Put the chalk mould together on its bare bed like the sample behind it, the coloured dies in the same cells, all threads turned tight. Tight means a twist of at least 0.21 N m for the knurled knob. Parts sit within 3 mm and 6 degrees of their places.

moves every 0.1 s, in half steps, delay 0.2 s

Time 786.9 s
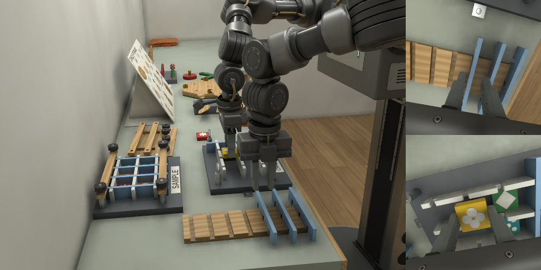C523 R513622501500600500492500600043e525529557 L528617444500600500600500510024e568519407

R499512502
R499510502
R500510500
R500510500
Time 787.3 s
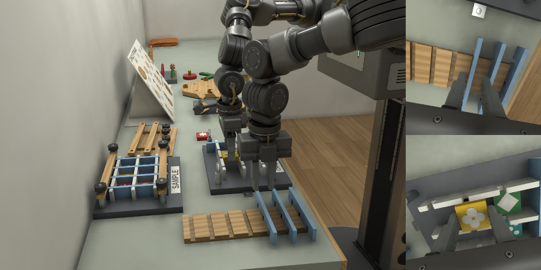C523 R513624501500600500492500600043e525531556 L528617444500600500600500510024e568519407

R502512501
R502512501
R500510500
R500510500499500502500
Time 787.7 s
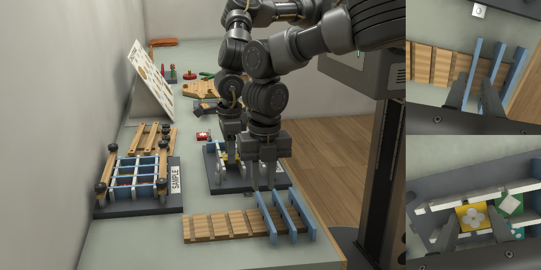C523 R513627501500600500492500600043e525532556 L528617444500600500600500510024e568519407

R500510500
R500512500
R500510500
R500512500
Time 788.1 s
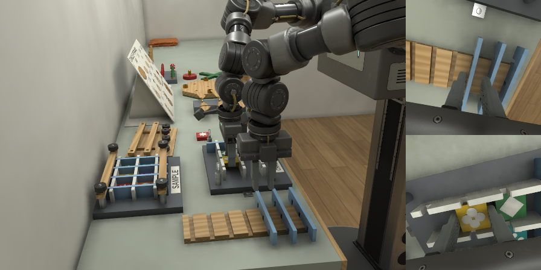C523 R513629501500600500492500600043e525534556 L528617444500600500600500510024e568519407

R499512502
R499510502
hold
hold
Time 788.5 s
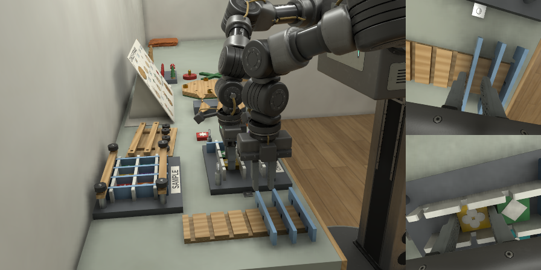C523 R513631501500600500492500600043e525535556 L528617444500600500600500510024e568519407

R500500500
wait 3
R500500500500500500540
R500500500500500500540
R500500500500500500540
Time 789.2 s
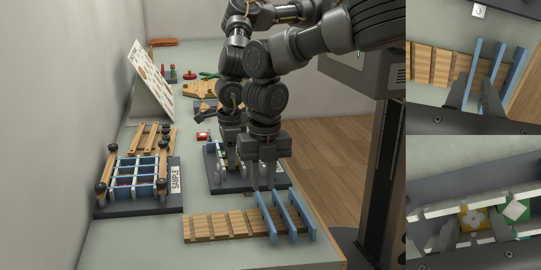C523 R513631501500600500492500600043e525535556 L528617444500600500600500510024e568519407

R499500502500500500528
hold
hold
hold
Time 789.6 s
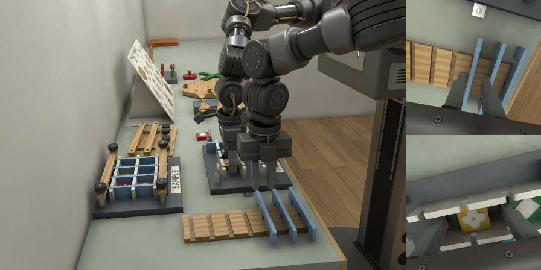C523 R512631501500600500492500600085e525535556 L528617444500600500600500510024e568519407

hold
R500500500500500500491
hold
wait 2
R502490501
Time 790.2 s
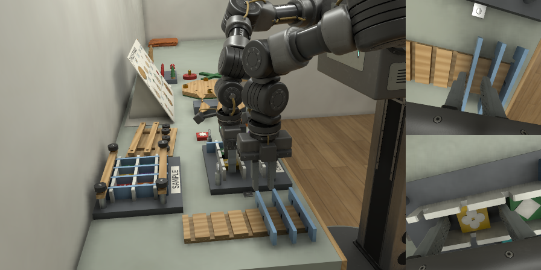C523 R512631501500600500492500600076e525535556 L528617444500600500600500510024e568519407

R502468501
R505442509500502500500
R513420529500506500500
R523418558500510500500
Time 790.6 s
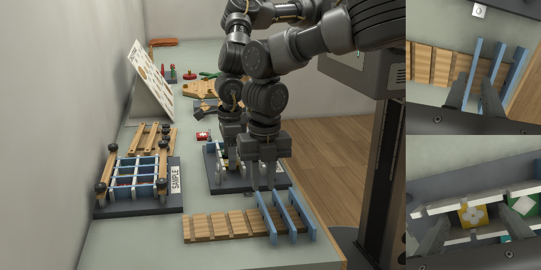C523 R513626501500600500492500600076e524531557 L528617444500600500600500510024e568519407

R534444590500516500500
R542472614501520498481e461462606
R547492623501524498500e469464605
R547498626501524498500e475476601
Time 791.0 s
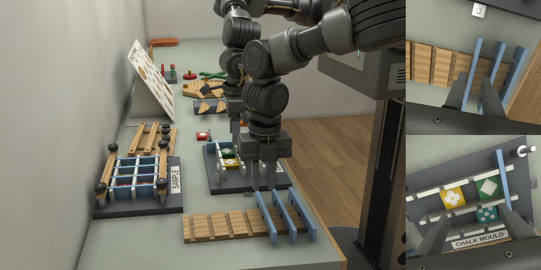C523 R519614517499600500502500600076e517522574 L528617444500600500600500510024e568519407

R550502625501524498500e478488605
R549502627501522498500
R549502627501522498500
R547504621501522498500
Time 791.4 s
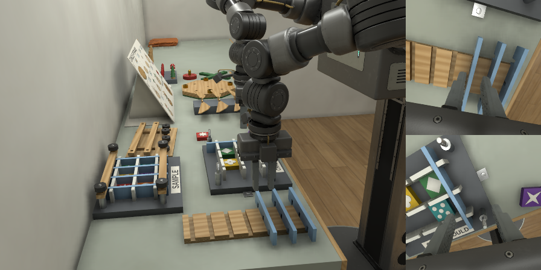C523 R528613541499600499518501598057e513518595 L528617444500600500600500510024e568519407

R545514613501522498500
R537528592501518498500
R524542556503510499500
R511542523503504499500
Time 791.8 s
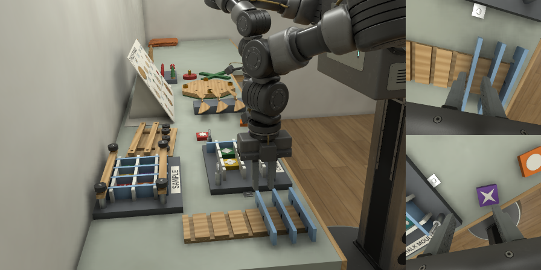C523 R537616563500600499532501595057e512520612 L528617444500600500600500510024e568519407

R504526506
hold
R500500500
hold
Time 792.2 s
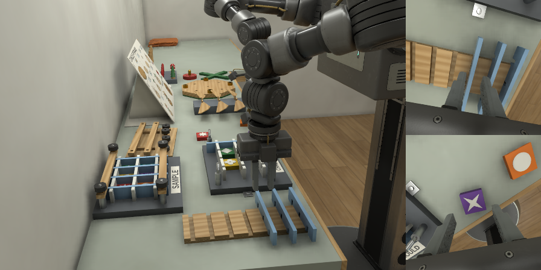C523 R538621566500600500533500594057e511525613 L528617444500600500600500510024e568519407

R500502500
R500516500500498500500
R500534500e495526496
R500548500500496500500e495538493
